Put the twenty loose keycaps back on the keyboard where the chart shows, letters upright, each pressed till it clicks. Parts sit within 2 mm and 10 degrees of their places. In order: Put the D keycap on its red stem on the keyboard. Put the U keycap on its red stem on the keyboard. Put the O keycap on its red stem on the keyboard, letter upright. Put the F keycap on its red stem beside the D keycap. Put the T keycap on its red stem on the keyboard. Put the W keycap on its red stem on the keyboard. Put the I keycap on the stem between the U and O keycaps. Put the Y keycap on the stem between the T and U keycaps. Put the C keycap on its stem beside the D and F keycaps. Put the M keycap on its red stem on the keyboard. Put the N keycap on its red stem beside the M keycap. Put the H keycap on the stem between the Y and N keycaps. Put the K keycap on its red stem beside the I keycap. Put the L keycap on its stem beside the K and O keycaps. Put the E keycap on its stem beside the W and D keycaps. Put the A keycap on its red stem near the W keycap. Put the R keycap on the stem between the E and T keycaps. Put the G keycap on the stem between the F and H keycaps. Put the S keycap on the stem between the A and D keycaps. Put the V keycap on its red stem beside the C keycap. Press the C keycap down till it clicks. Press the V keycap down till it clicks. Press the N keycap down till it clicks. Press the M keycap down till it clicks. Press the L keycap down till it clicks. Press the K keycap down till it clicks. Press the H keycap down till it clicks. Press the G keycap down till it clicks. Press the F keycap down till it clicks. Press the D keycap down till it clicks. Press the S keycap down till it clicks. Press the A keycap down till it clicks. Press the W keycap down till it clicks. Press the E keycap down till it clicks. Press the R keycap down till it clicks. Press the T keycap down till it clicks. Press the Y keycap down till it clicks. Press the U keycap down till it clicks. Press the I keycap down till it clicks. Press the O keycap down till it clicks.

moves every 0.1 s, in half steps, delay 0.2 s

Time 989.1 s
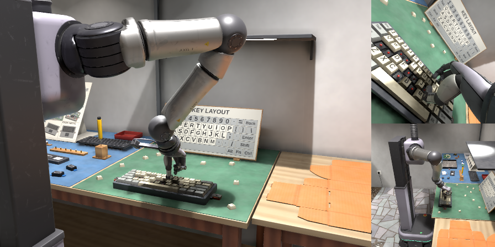C513 R494597488500600500539500592013t514521590i514557592m505537562r492534555e524492450

R563510642e465496561
R563516642502502500500
R561516642502502500500
R559514634
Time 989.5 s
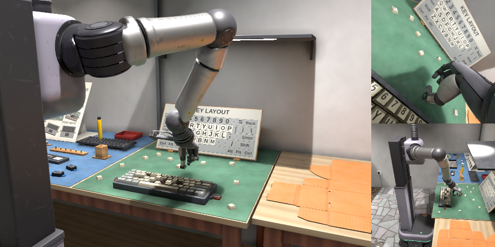C513 R504597511500600499540501592013t514521590i514557592m505537562r492534556e518491460

R553508620502502498500
R543504596
R531502572
R517504541
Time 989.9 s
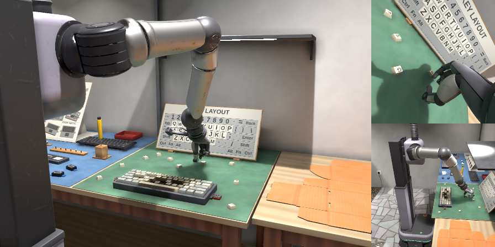C513 R514600533500600499540501591013t514521590i514557592m505537562r492534556e509494472

R507506519
hold
hold
R498502500
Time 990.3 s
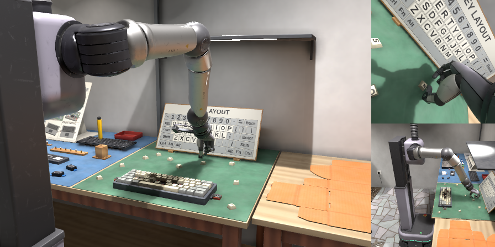C513 R518600540500600500541500591013t514521590i514557592m505537562r492534556e506496475

hold
hold
R496512497
R493522495
R493528495
